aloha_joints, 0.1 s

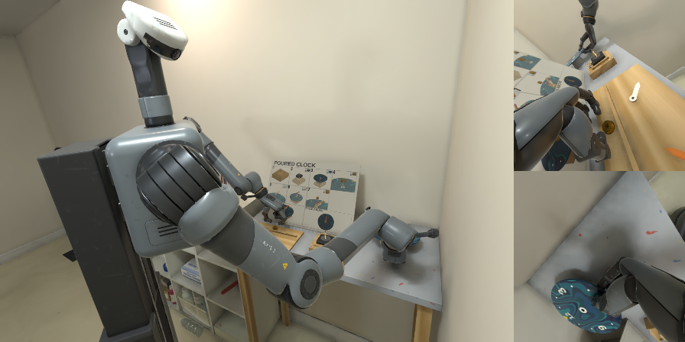R joints 31 4 -19 65 38 -53 146, 712 -15 58, 63 76 -16, -10 -13 -99, 0, tips 17 39 123, 24 54 124, 6 54 124, -13 53 121. L joints 16 96 -69 121 52 -5 11, 403 336 31, 1 -1 -100, -74 67 -1, 18, tips 17 -23 108, 26 -70 109, 6 -44 75, -13 -41 67. Torso joints 777. Base. Camera 105 -595 592, 24 92 -30, 95 -28 -11
[0.287, 1.671, -1.206, 2.104, 0.913, -0.080, 0.191, 0.19, 0.017, -0.023, 0.108, 0.026, -0.070, 0.109, 0.006, -0.044, 0.075, -0.013, -0.041, 0.067, 0.542, 0.078, -0.331, 1.134, 0.658, -0.926, 2.550, 0.00, 0.017, 0.039, 0.123, 0.024, 0.054, 0.124, 0.006, 0.054, 0.124, -0.013, 0.053, 0.121, 0.777, 0.000, 0.000, 0.000]

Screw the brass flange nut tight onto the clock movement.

[0.284, 1.669, -1.202, 2.103, 0.910, -0.082, 0.193, 0.18, 0.017, -0.023, 0.107, 0.026, -0.071, 0.109, 0.006, -0.044, 0.075, -0.013, -0.041, 0.067, 0.478, 0.110, -0.336, 1.215, 0.729, -0.849, 2.496, 0.00, 0.021, 0.067, 0.110, 0.023, 0.038, 0.116, 0.006, 0.047, 0.120, -0.013, 0.050, 0.119, 0.778, 0.000, 0.000, 0.000]
